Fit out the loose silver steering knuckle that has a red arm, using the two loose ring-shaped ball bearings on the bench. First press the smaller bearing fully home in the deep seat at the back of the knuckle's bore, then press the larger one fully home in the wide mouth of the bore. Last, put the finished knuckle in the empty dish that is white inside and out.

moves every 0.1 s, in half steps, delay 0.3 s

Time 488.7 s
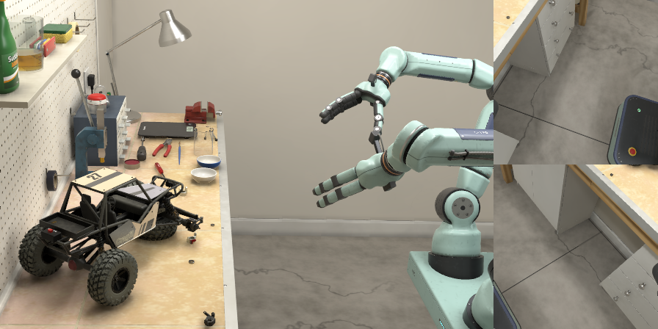C521 R587657753445561443422487561152t500408677i515590678m485590678e711629778 L570653620473564572591492541152t500592677i515409678m485409678e671625597

hold
R500498500 L500498500
R500492500e500492500 L500492500e500492500
R500482500e500482500 L500482500e500482500
R500474500e500472500 L500474500e500472500
R500468500e500466500 L500468500e500466500
R500462500e500460500 L500460500e500460500
R500454500e500458500 L500452500e500458500
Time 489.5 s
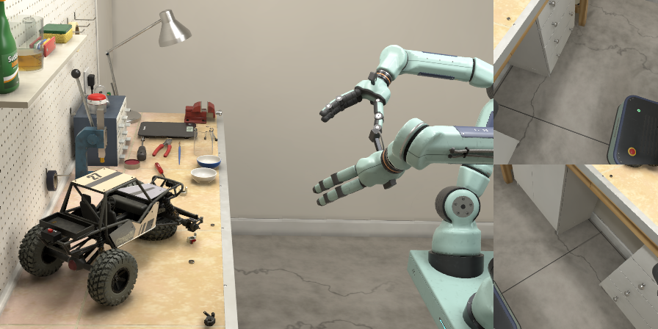C521 R587653753445561443422487561152t500408677i515590678m485590678e711625778 L570649620473564572591492541152t500592677i515409678m485409678e671622597

R500446500e497456500 L500446500e498458501
R500448500e497458500 L500450500e498458501
R500456500e500458500 L500458500e500458500
R500460500e500458500 L500460500e502458499
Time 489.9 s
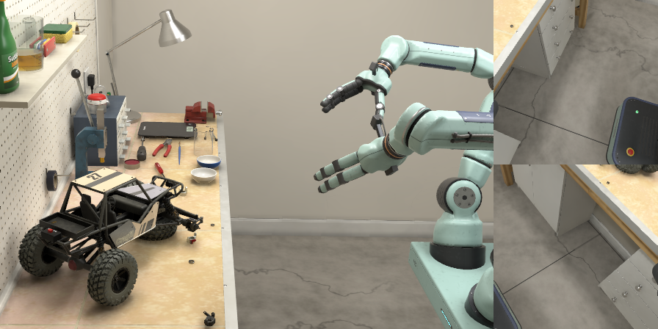C521 R587645753445561443422487561152t500408677i515590678m485590678e711616778 L570641620473564572591492541152t500592677i515409678m485409678e671613597

R500460500e500458500 L500458500e502458499
R500458500e500458500 L500458500e500458500
R500456500e500458500 L500456500e500458500
R500458500e500458500 L500458500e500458500
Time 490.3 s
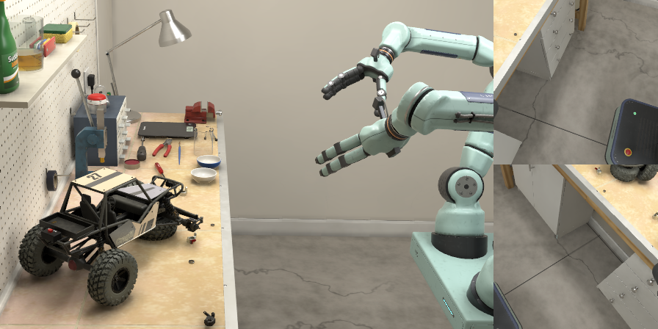C521 R587635753445561443422487561152t500408677i515590678m485590678e711607778 L570631620473564572591492541152t500592677i515409678m485409678e671604597

R500458500e500458500 L500458500e500458500
R500460500e500458500 L500460500e500458500
R500460500e500458500 L500460500e501458502
R500458500e500458500 L500458500e500458500
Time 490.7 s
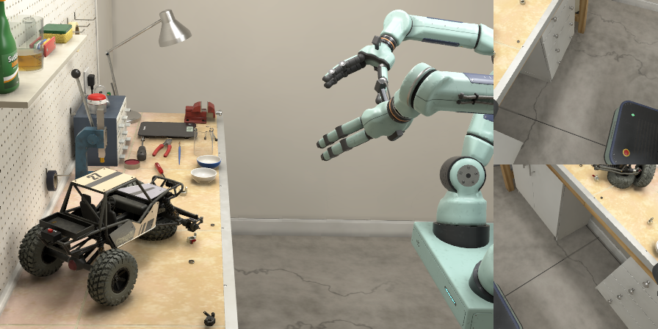C521 R587626754445561443422487561152t500408677i515590678m485590678e711598778 L570622620473564572591492541152t500592677i515409678m485409678e671595597

R500458500e500458500 L500458500e500458500
R500458500e500458500 L500458500e500458500
R500460500e500458500 L500460500e500458500
R500458500e500458500 L500458500e500458500
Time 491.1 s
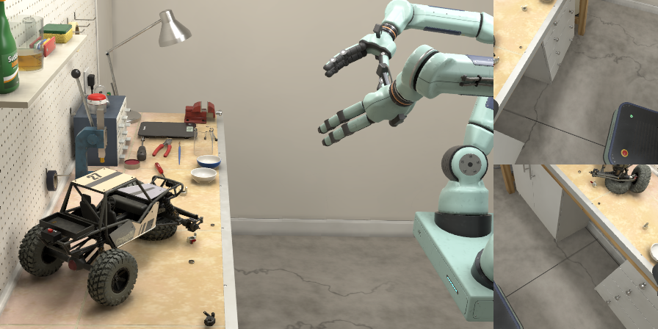C521 R587617754445561443422487561152t500408677i515590678m485590678e711589778 L570613620473564572591492541152t500592677i515409678m485409678e671586597

R500460500e501458502 L500460500e500458500
R500458500e501458502 L500458500e500458500
R500458500e500458500 L500458500e500458500
R500456500e500458500 L500456500e500458500
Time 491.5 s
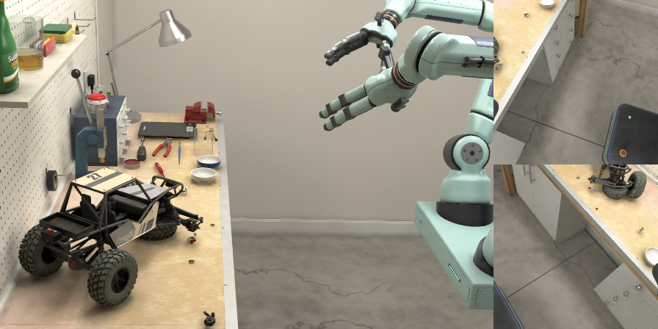C521 R587608754445561443422487561152t500408677i515590678m485590678e711580778 L570604620473564572591492541152t500592677i515409678m485409678e671576597

R500458500e500458500 L500458500e500458500
R500458500e500458500 L500458500e500458500
R500460500e500458500 L500460500e500458500
R500458500e500458500 L500458500e500458500
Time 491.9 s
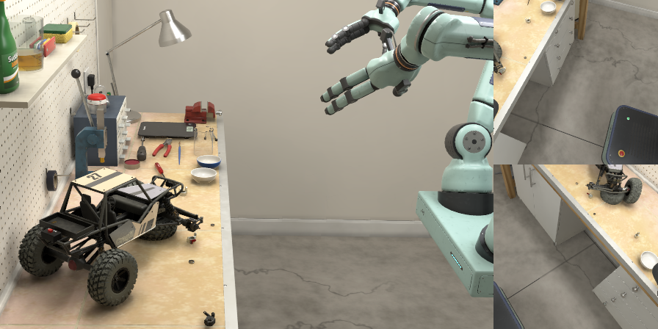C521 R587597753445561443422487561152t500408677i515590678m485590678e711571778 L570594620473564572591492541152t500592677i515409678m485409678e671567597

R500458500e500458500 L500458500e500458500
R500458500e500458500 L500458500e500458500
R500464500e502458499 L500464500e503458500
R500472500e503460500 L500472500e504460499
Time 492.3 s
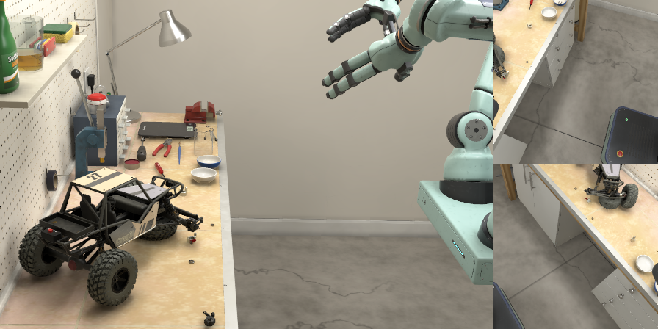C521 R587589754445561443422487561152t500408677i515590678m485590678e711562778 L570586620473564572591492541152t500592677i515409678m485409678e671558597

R500480500e503472500 L500480500e503472500
Re500488500 L500488500e500486500
R500496500
hold
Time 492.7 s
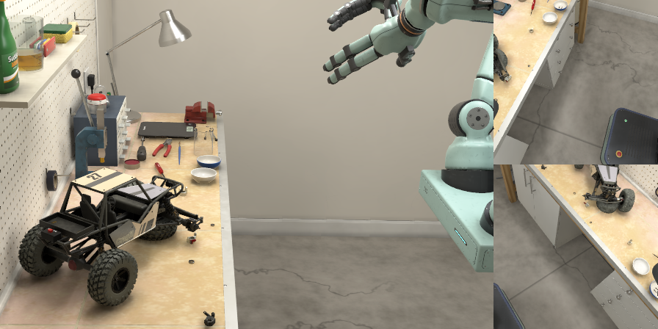C521 R587582753445561443422487561152t500408677i515590678m485590678e711554778 L570579620473564572591492541152t500592677i515409678m485409678e671550597

hold
hold
hold
L500500500
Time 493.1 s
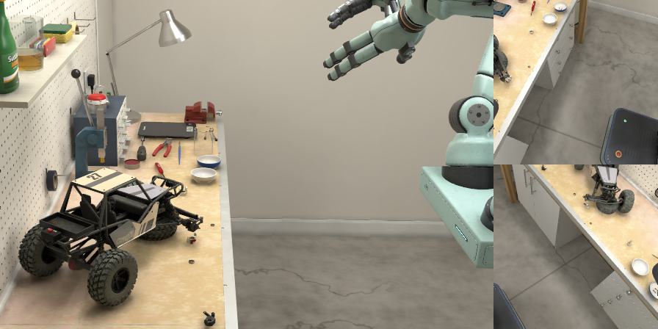C521 R587582753445561443422487561152t500408677i515590678m485590678e711554778 L570578620473564572591492541152t500592677i515409678m485409678e671550597

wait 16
R485496496501500504500t500503500i500497500m500497500 L492496506495504506500t500497500i500503500m500503500
R464490489502500509500t500506500i500494500m500494500 L482494513487508512500t500493500i500507500m500507500
R438484481501500514500t500509500i500491500m500491500 L465492523477514520500t500490500i500510500m500510500
R416478475500500520500t500510500i500490500m500490500 L451490534469520528500t500490500i500510500m500510500
R401478471501502524500t500510500i500490500m500490500 L442490543462524533500t500491500i500510500m500510500
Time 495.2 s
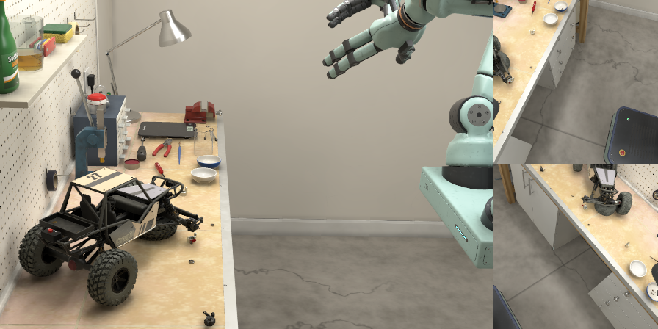C521 R584581752444560443422484560152t500411677i515587679m485587679e709553778 L568577621472566570592498538152t500589677i515413678m485413678e670550598

R397478472501504524500t500508500i500490500m500490500 L439494545461526534500t500492500i500510500m500510500
R398478474499504526500t500506499i500490499m500490499 L436502545462526533500t500494500i500511500m500511500
R396478475498506524500t500506499i500490499m500490499 L435510546461528531500t500494500i500511500m500511500
R397482479497510522500t500506500i500489500m500489500 L431518549460530530500t500494500i500511500m500511500
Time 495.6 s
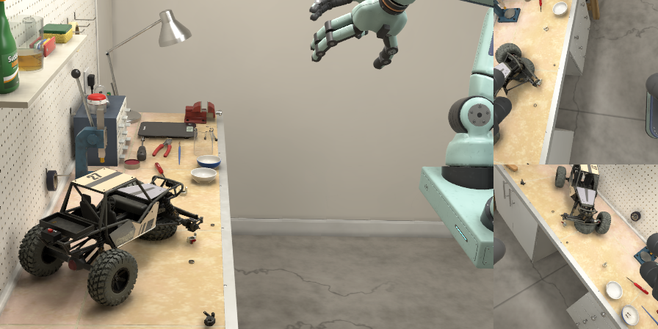C521 R564576747435551444426472561128t500424677i515574679m485574679e697550780 L556576629467576557594527518128t500576677i515426678m485426678e663550601

R398484484497512522500t500507500i500489500m500489500 L431526549459530528500t500493500i500511500m500511500
R402488488496512521500t500508500i500489500m500489500 L433534550458532527500t500492500i500511500m500511500
R404492492494514519500t500509500i500489500m500489500 L434540549459532525500t500492500i500511500m500511500
R406498498493516518500t500509500i500489500m500489500 L433552547458532524500t500491500i500504500m500504500
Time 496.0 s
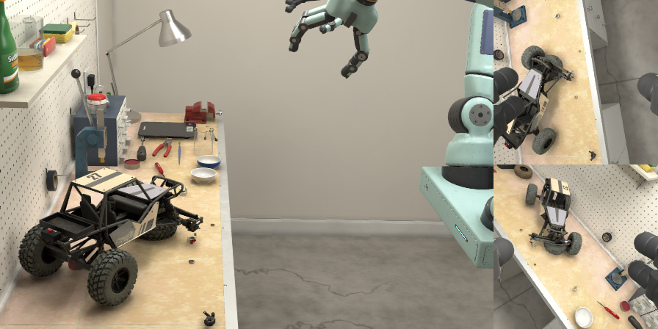C521 R541572743425539447434461565107t500431677i515561678m485561678e682549781 L542580639461582541587548486107t500569677i515439678m485439678e653551606

R408504504494518515500t500509500i500488500m500488500 L435560546458532521500t500491500i500505500m500505500
R412510508494520512500t500509500i500488500m500488500 L436568545459532518500t500491500
R416516515493522510500t500509500i500488500m500488500 L439574543459532518500t500500499
R420520520493522508500t500509500i500489500m500489500 L444582539459532515500t500489499i500513499m500513499
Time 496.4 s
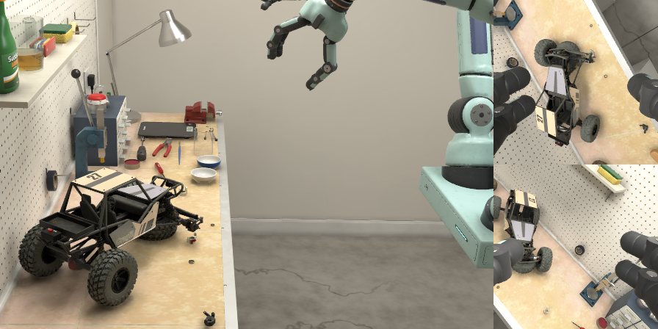C521 R518571742415527455448457574080t500443677i515546678m485546678e668549780 L526592650454585524567551447086t500557677i515449678m485449678e643553613

R426524525494524505500t500510500i500495500m500495500 L450582537464530512500t500499500i500500499m500500499
R441526524496520501500t500510500i500496500m500496500 L460572527472522509500t500497500i500500499m500500499
R456526521497516500500t500511500 L472556519480518507500t500501500i500494500m500494500
R466520518497514500500t500503500i500497500m500497500 L479546516485516504500
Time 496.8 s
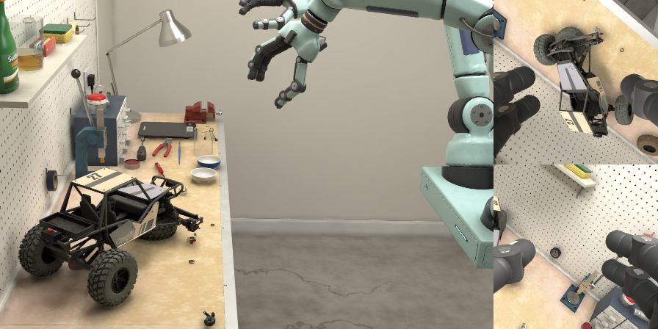C521 R503575746408522466460458582060t500453677i515535678m485535678e655550779 L515607658450586512549540422071t500550677i515457678m485457678e634556620

R472520519497514500500i500499500m500499500 L481544514487514502500
R473520518497512500500t500502500 L481540512490512503500
R478520517498510497500t500505499i500497499m500497499e482504493 L486536508491510502500
R482518513498508497500t500517496i500488497m500488497e484498479 L490530507491508502500
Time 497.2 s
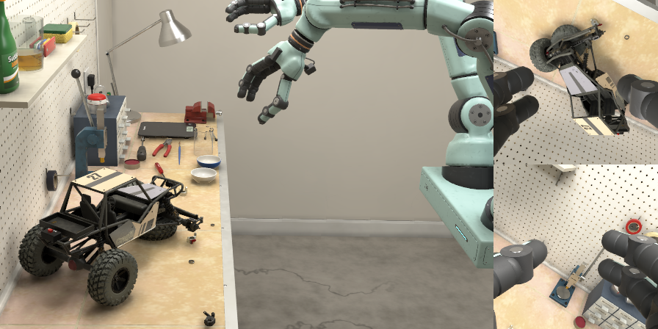C521 R494581751405523477469461587051t500460677i515533678m485533678e648553779 L509620662448585507536530412078t500551677i515451678m485451678e628559624

R483518508499508498500t500501500i500501500m500501500e486496471 L489530508493508500500
R482520513499510498500t500499501e485496469 L486530508493510500500
R477526520498512497500e481496464 L484536509491510502500
R470542527497516492500e469500455 L482554513488514501500
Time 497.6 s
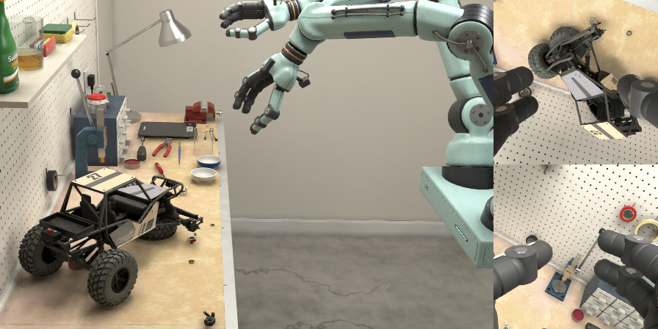C521 R491585753405524481473462589033t500471675i515527676m485527676e644553776 L506626663448585506531525408078t500551677i515451678m485451678e625561626

R468554531494518489500 L475572516486518501500
R469568538495520486500 L472586519484520502500
R471580541496522481500 L473594520482520503500
R478588541496522478500 L474598519483518500500
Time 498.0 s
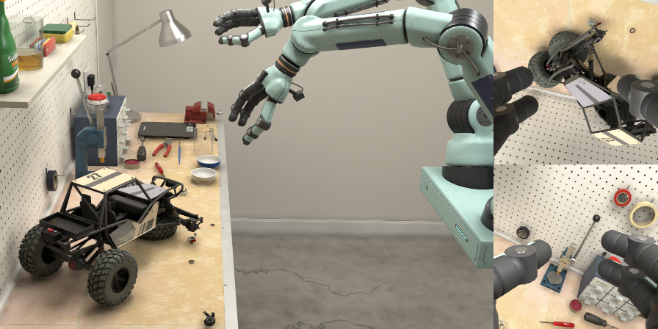C521 R485594759405529490480466592045t500465677i515533678m485533678e638553769 L502637666448585504521517404078t500551677i515451678m485451678e619565629

R485594541496522475500 L473600518483518500500
R493600535495520474500 L476602515487514502500
R501600532496518471500e461524501 L481602514491508502500
R511600529495516469500 L484600515493502500500
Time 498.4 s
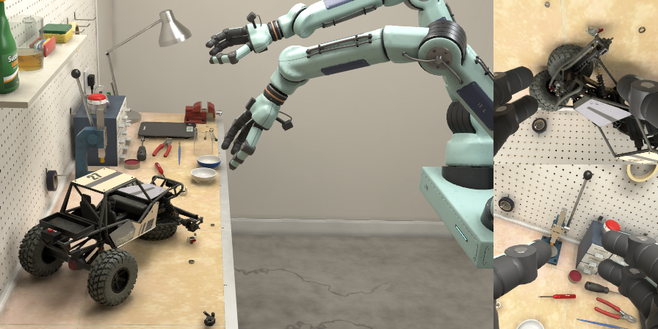C521 R481613768410543503490472595045t500465677i515533678m485533678e628557764 L496658670448585500507504400078t500551677i515451678m485451678e610573634

R517602522495512466500 L482602513494500502500
R524602519495510466500e467532537 L484602512496500501500
R531600515494508465500e471536544 L484596509496498501500
R537594510493504463500e471538549 L488576507
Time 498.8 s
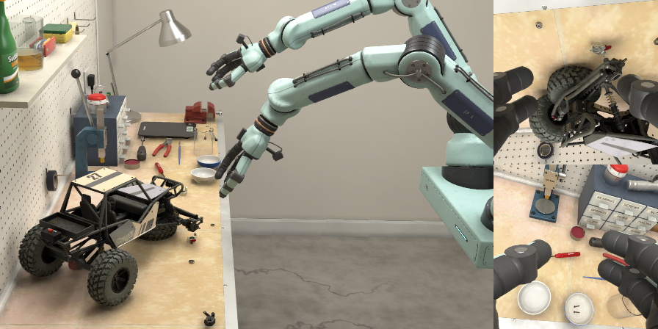C521 R483635774423562511496477597045t500465677i515533678m485533678e620562766 L492680673447585497503498400078t500551677i515451678m485451678e602583642

R541592505493502463500e472542553 L492552506498500501500
R537572503493500470500e477538547 L497526502
R526550501494500479500e483530535
R514524499496500488500e490518520
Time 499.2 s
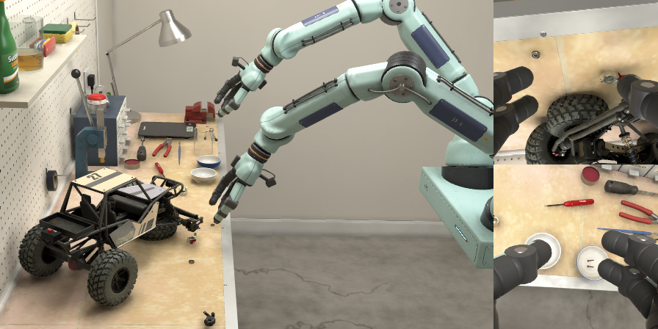C521 R491657776442581510494483598045t500465677i515533678m485533678e615570776 L489697675447585495504496400078t500551677i515451678m485451678e596593647

Re496508508 L500498500
R500500500 L500500500
R500500500
hold
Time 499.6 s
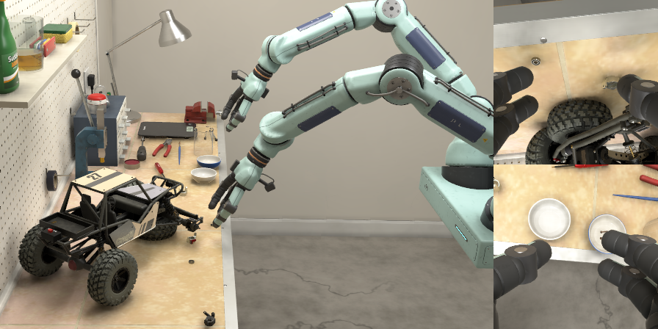C521 R495664776451587508493487599045t500465677i515533678m485533678e612574781 L489698675447585495504496400078t500551677i515451678m485451678e596594648

L497502500
L494506499
L489512498
L483516498
L480520497
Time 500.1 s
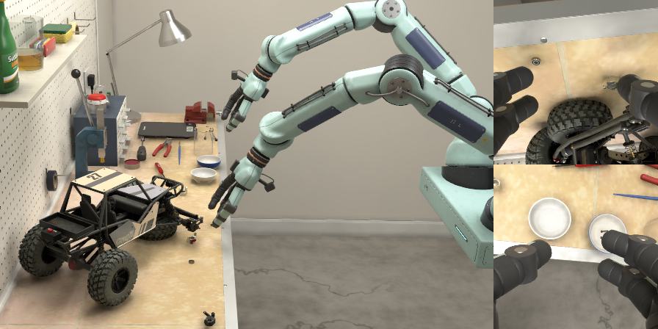C521 R495664776451587508493487599045t500465677i515533678m485533678e612575781 L489699675447585495504496400078t500551677i515451678m485451678e595595648

L479520498
L482514499
L489510498
L494504499
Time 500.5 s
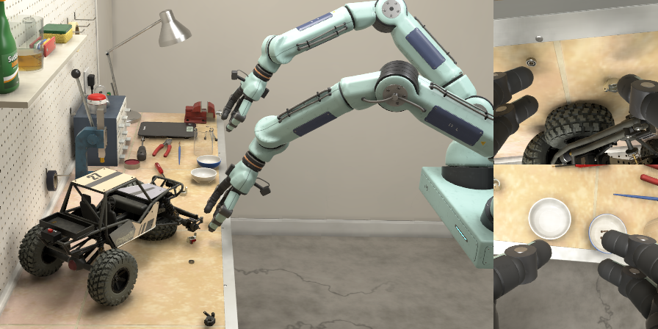C521 R495664776451587508493487599045t500465677i515533678m485533678e612575781 L485702675447585494504496400078t500551677i515451678m485451678e593600648

hold
L500500500
hold
L500500500
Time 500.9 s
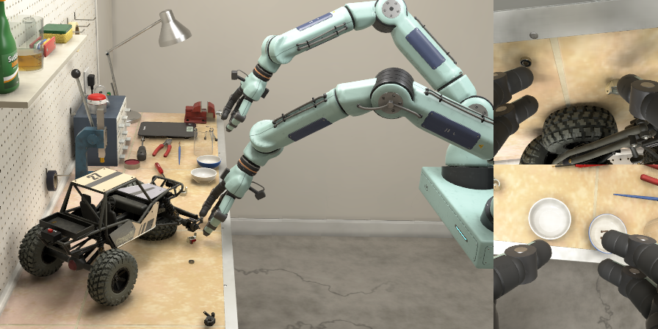C521 R495664776451587508493487599045t500465677i515533678m485533678e612575781 L483704674447585495504496400078t500551677i515451678m485451678e591603648

L502500499
L504500499
L506498498
L509498498
hold
L504500499
